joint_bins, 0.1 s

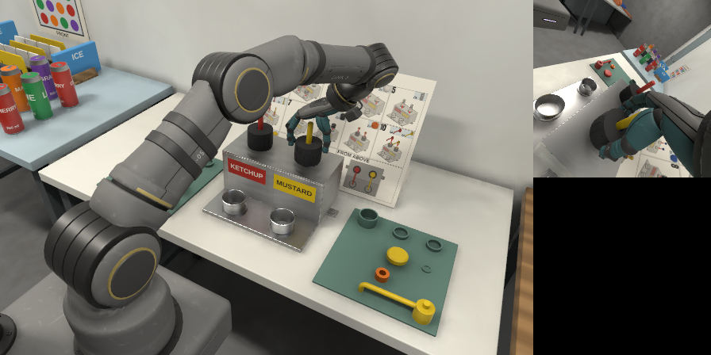R joints 8 52 -19 54 47 95 -120, 548 -51 159, 0 0 -100, -7 100 0, 62, tips 12 2 105, 20 76 105, 6 76 106. Torso joints 535. Base. Camera -136 -322 616, 70 38 -60, 49 -87 2

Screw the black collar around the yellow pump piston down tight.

128 128 128 128 128 128 128 189 128 128 128 128 126 128 128 127 128 128 128 128 128
